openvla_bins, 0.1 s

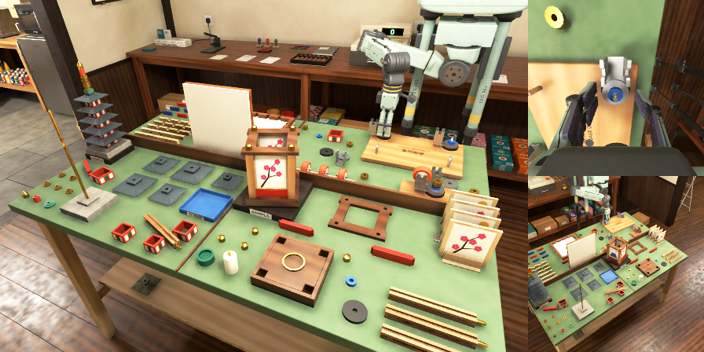R 463 -183 1271, 5 82 56, 44 -53 73, 61. Base. Camera 642, -5 -83 -56

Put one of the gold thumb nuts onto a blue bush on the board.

127 121 123 128 127 127 131 128 128 128
